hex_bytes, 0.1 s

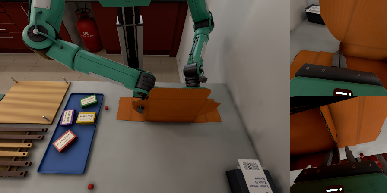R 3 569 407, 2 93 38, -100 0 5, 42. L 233 570 317, -2 50 -87, -100 1 3, 2. Base. Camera 619, 0 81 58, 100 0 0

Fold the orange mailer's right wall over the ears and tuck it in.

8088837428938957E39DB800800800800800800FFF800800800
